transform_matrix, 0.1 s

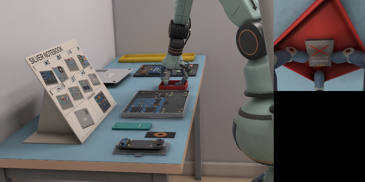R 355 -316 9, 22 -13 -97, 87 47 13, 39, tips 0 -29 133, 26 16 133, -20 11 130. Base. Camera -124 1361 435, 34 -91 -24, -94 -34 -5
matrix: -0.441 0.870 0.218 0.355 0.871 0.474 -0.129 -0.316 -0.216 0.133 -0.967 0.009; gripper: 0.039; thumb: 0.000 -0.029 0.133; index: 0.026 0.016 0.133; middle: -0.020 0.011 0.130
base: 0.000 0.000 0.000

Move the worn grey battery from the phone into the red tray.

matrix: -0.442 0.870 0.217 0.355 0.871 0.474 -0.128 -0.316 -0.215 0.132 -0.968 0.010; gripper: 0.043; thumb: 0.000 -0.031 0.133; index: 0.028 0.017 0.133; middle: -0.022 0.012 0.130
